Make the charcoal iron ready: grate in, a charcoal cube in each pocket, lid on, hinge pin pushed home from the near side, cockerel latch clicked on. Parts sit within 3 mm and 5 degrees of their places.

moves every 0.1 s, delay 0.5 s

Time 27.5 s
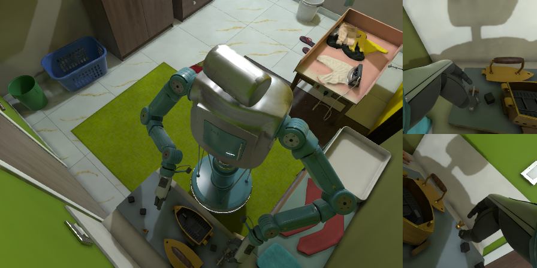C560 R464780323485591461463459417023t515521624i516573625m506543574e448763426 L536787275445582514524500597022t515479624i515427626m506457575e637735315

R484506505495516489500
R484507505495516489500
R484507505495516489500e510505502
R484507505495516489500
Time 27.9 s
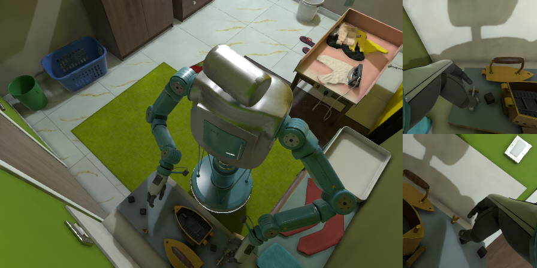C560 R457782325489589456439460432023t515521624i516573625m506543574e453767430 L536787275445582514524500597022t515479624i515427626m506457575e637735315

R484508504496515488500
R485510504496515488500
R485510503496515488500
R485512502496515488500
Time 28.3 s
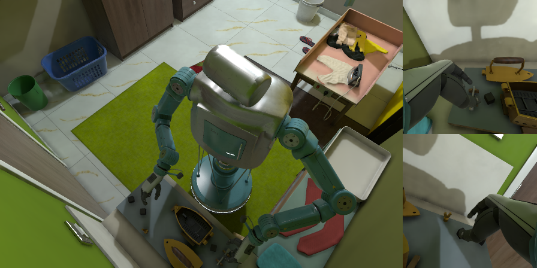C560 R451785327493587452419467452023t515521624i516573625m506544574e459769432 L536787275445582514524500597022t515479624i515427626m506457575e637735315

R486513500496515487500
R488514498497514488500
R492513496497512490500
R496510496498509493500
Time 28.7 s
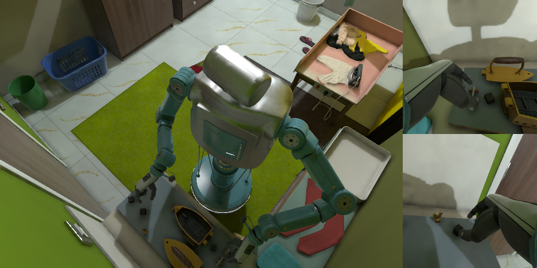C560 R444788328497585447406480473023t515521624i516573625m506544574e464771431 L536787275445582514524500597022t515479624i515427626m506457575e637735315

R499505498
hold
R500500500500500500500
hold
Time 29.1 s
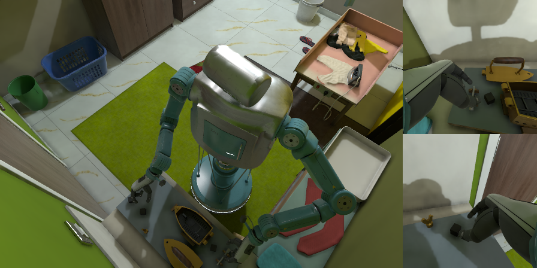C560 R440793328501583444401495491023t515521624i516573625m506544574e468773429 L536787275445582514524500597022t515479624i515427626m506457575e637735315

R500501499e496499500
R500508494
R500516488
R501519486
R501517487t500502500i500499500
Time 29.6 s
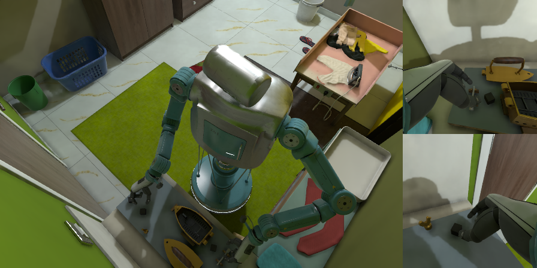C560 R439795327502582443400500497023t515521624i516573625m506544574e470774426 L536787275445582514524500597022t515479624i515427626m506457575e637735315

R500514490t500504500i500496500
R500511492t500504500
R500506496t500504500
Rt500503500i500496500
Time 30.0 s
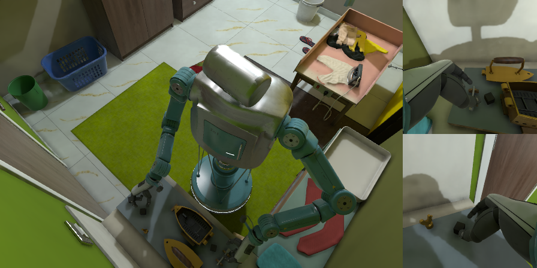C560 R439800324502582443400500497023t515521624i516573625m506544574e470773425 L536787275445582514524500597022t515479624i515427626m506457575e637735315

Rt500503500
Rt500503500i500496500
Rt500503500i500496500
Rt500504500
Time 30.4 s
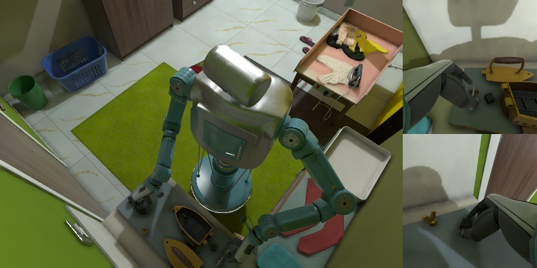C560 R439805320502582443400500497017t515524624i516570625m506543574e472774421 L536787275445582514524500597022t515479624i515427626m506457575e637735315

Rt500502499i500498499
Rt501508498i501492498m500500498
Rt501513496i502487496m500500497
Rt501514496i502486496
Rt501515496i502486496m500500497
Rm500500497
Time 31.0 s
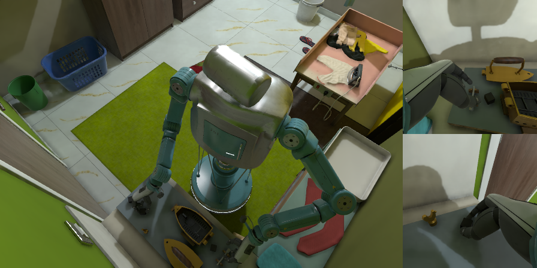C560 R439805320501582443400500497012t515528624i516566626m506544574e472774421 L536787275445582514524500597022t515479624i515427626m506457575e637735315

Rm500500497
Rt501514496m500500497
R500499500
R502489499499498500500m500500497
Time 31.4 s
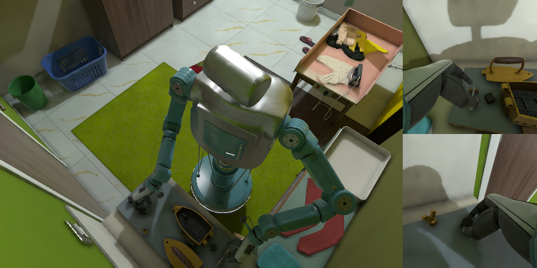C560 R439805320502582443400500497010t516529624i516565625m506544572e472774421 L536787275445582514524500597022t515479624i515427626m506457575e637735315

R505476498499496500500
R518469494500491500500m500500497e492498498
R533469489500486500500e493498495
R544473486500483500500e498498492
R548479484500482500500m500501498e502499490 L500500500
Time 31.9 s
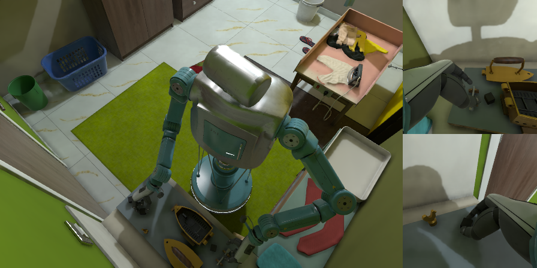C560 R439805320502582443400500497010t515529624i516565625m507544567e471774421 L536787275445582514524500597022t515479624i515427626m506457575e637735315

R551484483500481499500e497497487
R552488483500481499500e490495485
R552492483500481500500e493494484
R552495483500481500500e492493481
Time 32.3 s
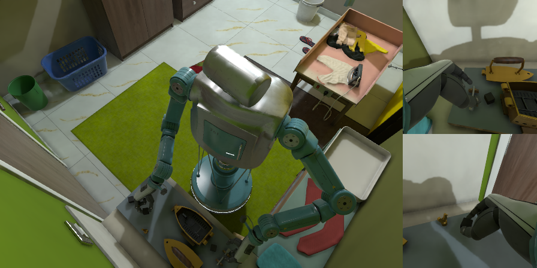C560 R449792316510582443402499482010t515529624i516565625m507544564e469773419 L536787275445582514524500597022t515479624i515427626m506457575e637735315

R553499483500481499500e495493480
R551505483500482499500e502496481
R545513485500483500500e508498485
R537521488500486500500e508499490
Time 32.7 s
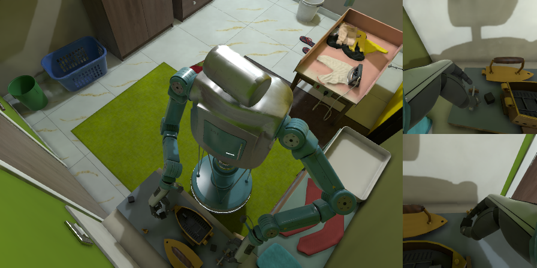C560 R469786311523582447409500459010t515529624i516565625m507545563e468772415 L536787275445582514524500597022t515479624i515427626m506457575e637735315

R522526493500491499500
R509528497500495499500
R501523500
R499517501
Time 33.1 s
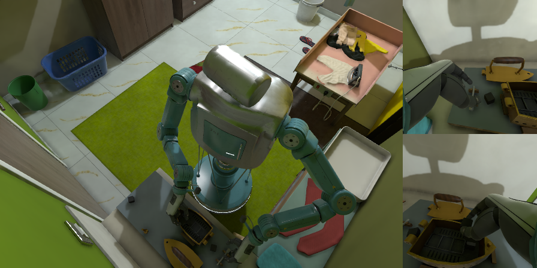C560 R491786304537582456423500436010t515529624i516565625m507545562e467769407 L536787275445582514524500597022t515479624i515427626m506457575e637735315

R499509500
R500503500
hold
hold
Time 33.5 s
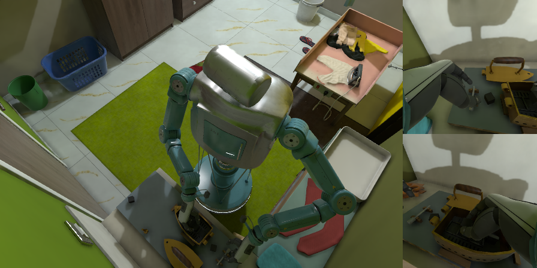C560 R502796301543582462433500426010t515529624i516565625m507545562e470770405 L536787275445582514524500597022t515479624i515427626m506457575e637735315

Rt501508498i500492498
Rt500501500i500499500
Rt500499500i500501500
Rt500498500i501502500
Rt500498500
hold
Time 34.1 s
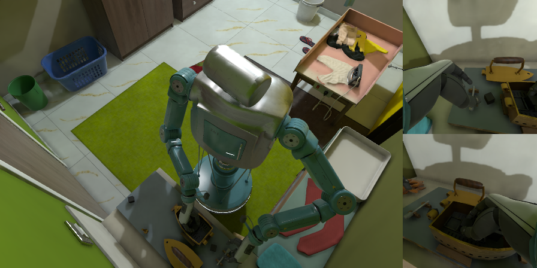C560 R502801301543582462433500425011t515529624i516565625m507545562e471770406 L536787275445582514524500597022t515479624i515427626m506457575e637735315

R499495500
R498484501500501501500t500499500m500500502
R492475504502502501500t500495500i499505500m500499506
R480473510503504501500
R467476516504507502500t500495500i499505500m500500506e480495505
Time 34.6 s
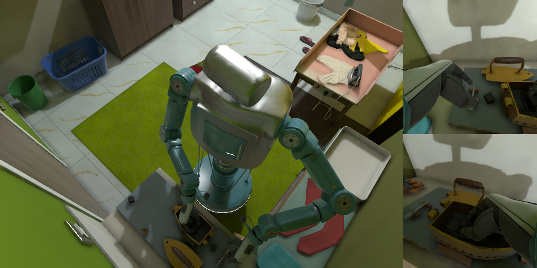C560 R502801301543582462433500425014t515527624i516567625m507545562e471770406 L536787275445582514524500597022t515479624i515427626m506457575e637735315

R459481521505508503500m500500506
R456485522506508503500m500500505
R455489523506509502500m500500504
R454492523506509503500
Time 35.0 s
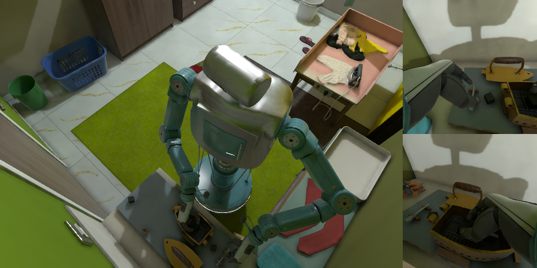C560 R500794302542583462432501427017t515524624i516569625m507544566e468769406 L536787275445582514524500597022t515479624i515427626m506457575e637735315

R453494523506509503500e478492515
R453496523505509503500e478491516
R453497522505510503500e481492517
R454499523505510504500e483492517
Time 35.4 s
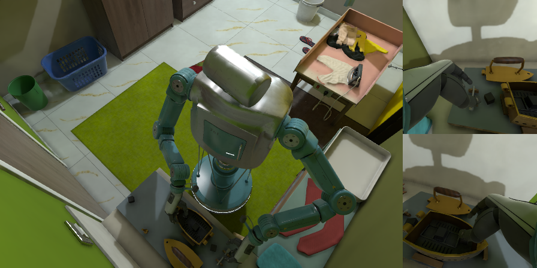C560 R482786311534587464424503435023t515521624i516573625m507544573e459767411 L536787275445582514524500597022t515479624i515427626m506457575e637735315

R454500522505510504500
R453503522504510503500
R453505522504510503500
R454508521504509504500
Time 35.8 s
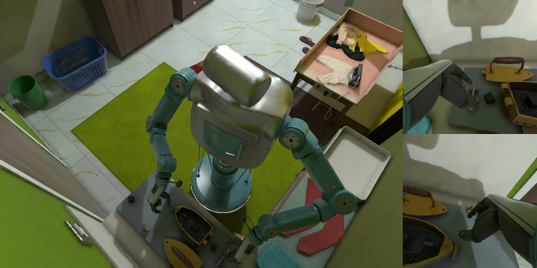C560 R464784319527590466417504445023t515521624i516573625m507544574e452765416 L536787275445582514524500597022t515479624i515427626m506457575e637735315

R455512519504509504500e489491516
R462516515503508503500
R475519508502506502500
R487517502501504502500
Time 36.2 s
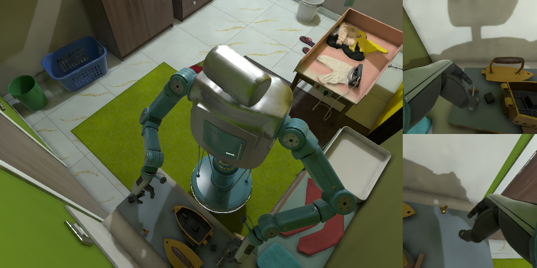C560 R444784329518593469409503458023t515521624i516573625m507544574e446762423 L536787275445582514524500597022t515479624i515427626m506457575e637735315

R496509500
hold
hold
hold
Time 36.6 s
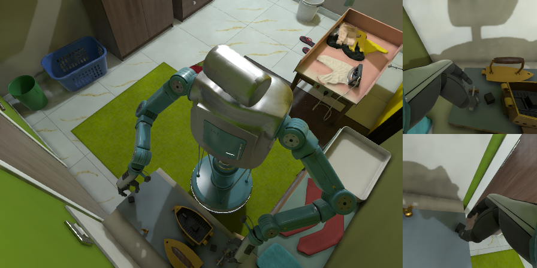C560 R424790337509596472404501471023t515521624i516573625m507544574e442758430 L536787275445582514524500597022t515479624i515427626m506457575e637735315

R501510496
R501521493500499499500
R502524492
R502520494t500502500i500498500
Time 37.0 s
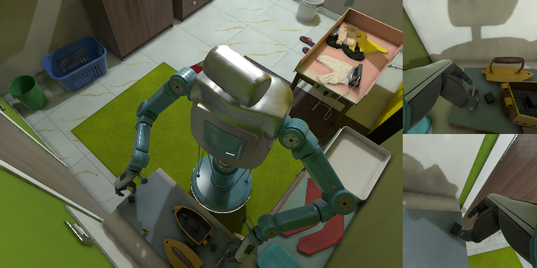C560 R422793337507596472404500474023t515521624i516573625m507544574e442759430 L536787275445582514524500597022t515479624i515427626m506457575e637735315

R502516495t500504500i500496500
R501512497
R500507498t500504500i500496500
Rt500503500i500496500
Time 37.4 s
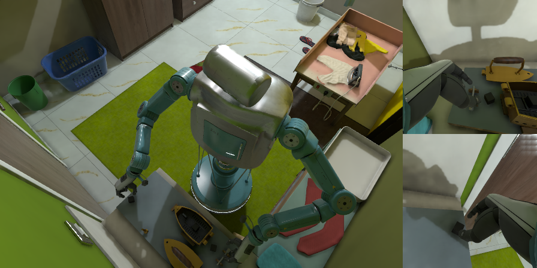C560 R422797336508596473404500473023t515521624i516573625m507544574e444760429 L536787275445582514524500597022t515479624i515427626m506457575e637735315

Rt500503500i500496500
Rt500503500i500496500
Rt500503500i500496500
Rt500499500i499500500
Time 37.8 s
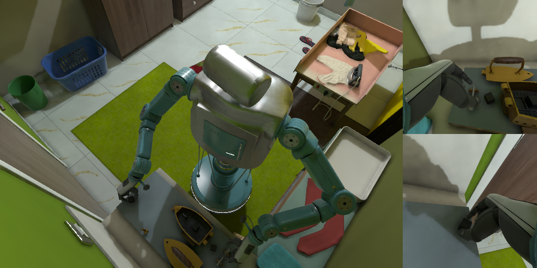C560 R423805334508596473404501473018t515524624i516570625m507544574e446762427 L536787275445582514524500597022t515479624i515427626m506457575e637735315

Rt500505499i500495498m500500499
R501493500500499500500t501511497i502489496m500500497
R503482499t501515496i502485495
R510472496500497500500t501515496i502487496m500500497e492494497
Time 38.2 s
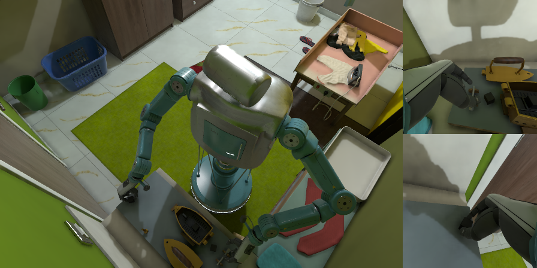C560 R423805333508596473404500473013t515527624i516566626m507544574e446762427 L536787275445582514524500597022t515479624i515427626m506457575e637735315

R523467491500494500500m500500497
R534468487500491500500m500500497
R541471484500491500500m500500497
R544475482500491500500m500500497
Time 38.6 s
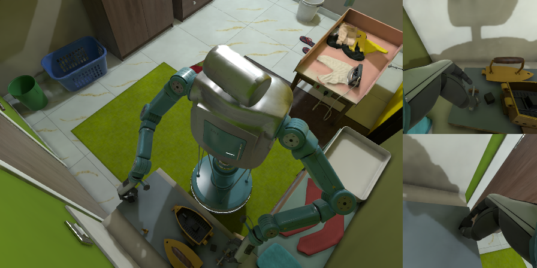C560 R423803333508596473404500472011t515527624i516564625m507544572e446762427 L536787275445582514524500597022t515479624i515427626m506457575e637735315

R546479482500490500500
R547482481500490500500m500500497e509502474
R548485481500490500500e511501472
R549488481500490500500m500500497e514501472
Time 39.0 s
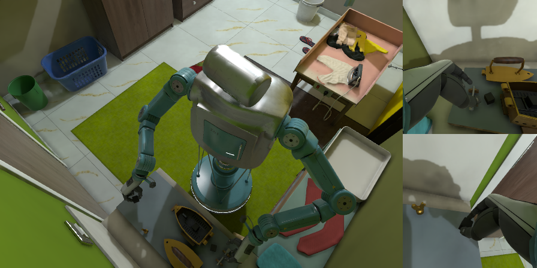C560 R436789329511596473408500462011t515528624i516564624m507544568e445761422 L536787275445582514524500597022t515479624i515427626m506457575e637735315

R549491481500490499500
R549495481500490499500
R550499480500490499500
R549506481500490500500
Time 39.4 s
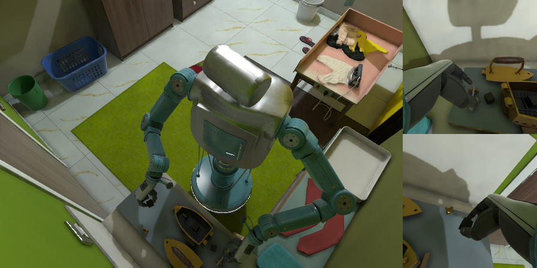C560 R454782322514596475413500451011t515528624i516564625m507544566e448762414 L536787275445582514524500597022t515479624i515427626m506457575e637735315

R547514482500490500500e521502483
R539524485500491500500e516503491
R527535489500492499500e511505500
R515538494499494499500
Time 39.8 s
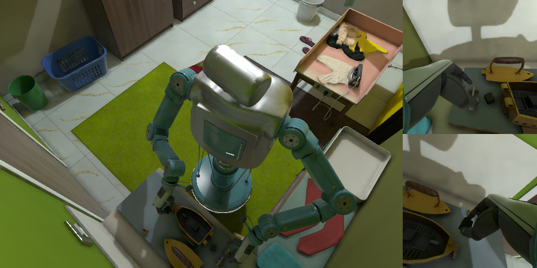C560 R475778314518596477421500439011t515528624i516564625m507544563e456763402 L536787275445582514524500597022t515479624i515427626m506457575e637735315

R505533498499497500500
R501525500
R500518500
R500511501
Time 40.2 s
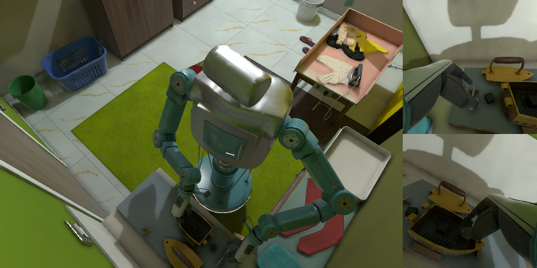C560 R493786307521596480430500428011t515528624i516564625m507544563e465764395 L536787275445582514524500597022t515479624i515427626m506457575e637735315

R499505501
hold
hold
R500500500
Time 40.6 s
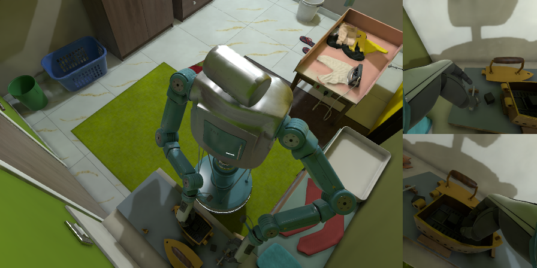C560 R496799306521596481433500426011t515528624i516564625m507544563e467766398 L536787275445582514524500597022t515479624i515427626m506457575e637735315

Rt501511497i501490497m500501499
Rt500504499i500497499m500501500
Rt500499500i500501500m500499500
Ri500501500m500499501
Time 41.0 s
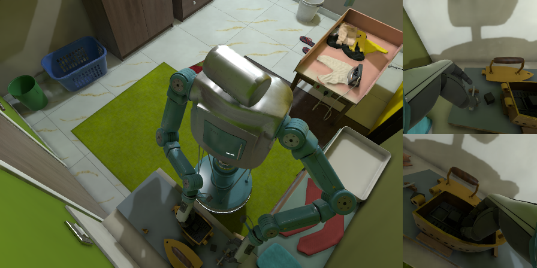C560 R496801306522596481433500426011t515528624i516564625m507544563e468767399 L536787275445582514524500597022t515479624i515427626m506457575e637735315

Rt500498500i500501500
hold
R500498500 L499500500500500499500
R499488500 L493500502498500494500
R497477501499499499500 L486501504497500488500
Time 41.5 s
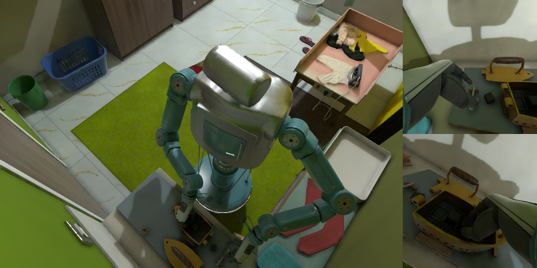C560 R496801306521596481433500426013t515527624i515566625m507544563e468767399 L536787275445582514524500597022t515479624i515427626m506457575e637735315

R486469505498498497500e483494502 L481502506496500484500
R474467509497498496500t500499500i500501500m500500505e473493510 L481503506496500483500
R464470513496498495500i500502500m500500506e468492518 L481506505495501482500
R459475515496498494500i500503501m500500506 L483508504495501482500
R456479516496498494500m500498504 L486508504496500485500
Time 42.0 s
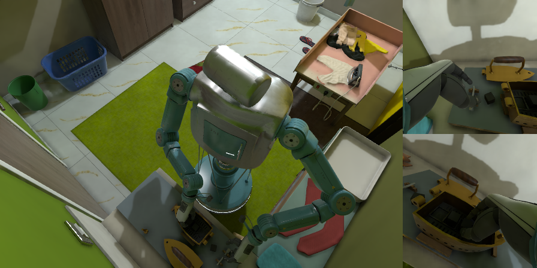C560 R495799306521596481433500426014t515526624i515566625m507544564e467766398 L536787276448584513524500597022t515479624i515427626m506457575e636736314

R455482516495498494500m499499504 L490508503497500488500
R454484516495497494500 L495506502498500493500
R454485517496497495500
R455485516496498495500m500501502
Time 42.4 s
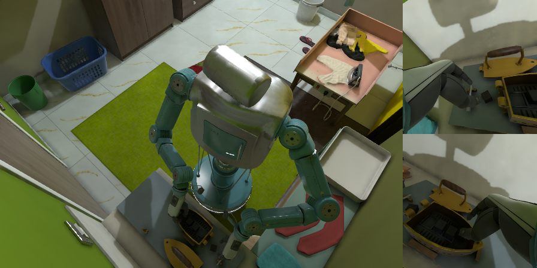C560 R486786310527594477435500424015t515525624i515567625m507544567e458764402 L529789278470595508525500597022t515479624i515427626m506457575e622742310

R458485515496499495500e476480529
R465487512497499496500
R475490509498499498500
R488495505
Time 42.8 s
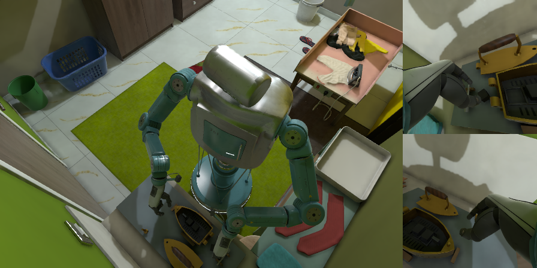C560 R468778316536589472438501422016t515525624i515570626m506542572e445759415 L525793279487599504525500597022t515479624i515427626m506457575e611745307

R496498501499500499500
hold
R500501500500500500500
hold
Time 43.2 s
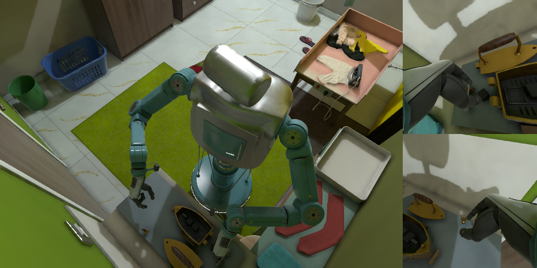C560 R450771322542585468440500420017t515525624i515570626m506543574e435752427 L525793279487599503525500597022t515479624i515427626m506457575e611745308

hold
L499511500
L497522500
L497525500
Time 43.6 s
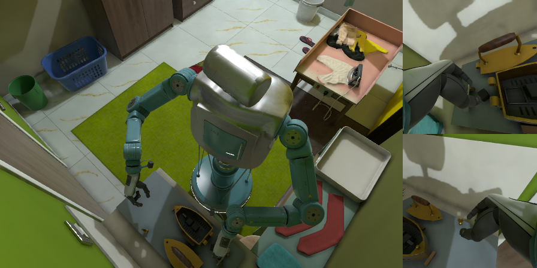C560 R447770323544584467440500420017t515525624i515570626m506543574e433750429 L525793279487599503525500597022t515479624i515427626m506457575e611745308

L497521500t500497500i500503500
L498516501t500495500i500505500
L498512501i500505500
L500507500t500496500i500506500
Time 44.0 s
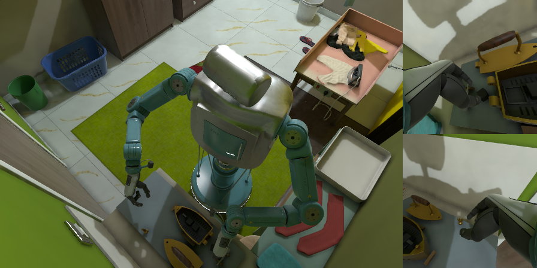C560 R447770323544584468440500420017t515525624i515570626m506543574e433750429 L525796279487599503525500597022t515479624i515427626m506457575e611746308

L500503500t500496500i500506500
Li500506500
Lt500497500i500506500
Lt500496499i500506498m500500499
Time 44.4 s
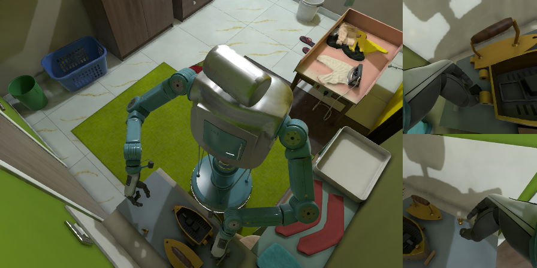C560 R447770323544584468440500420017t515525624i515570626m506543574e433750429 L523804279487599503525500597017t515476624i515431626m506457575e609749311

Lt501490497i502511496m500500497
Lt501484495i502515494
L500493500m500500497
L500481500500501500500t501484496m500500497e503491493
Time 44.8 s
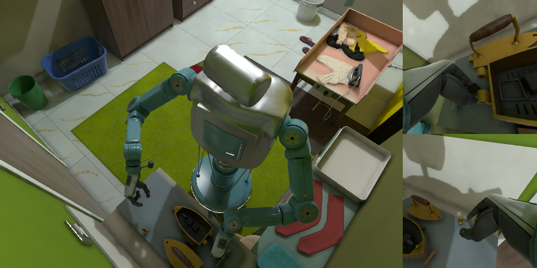C560 R447770323544584468440500420017t515525624i515570626m506543574e433750429 L523805279487599503525500597013t515473624i515435626m506457575e609750311

L499467501500503500500m500500497e504485489
L498456502500505500500m500500497e504483487
L496449504500507500500e502481487
L496447505500508500500m500500497e500480486
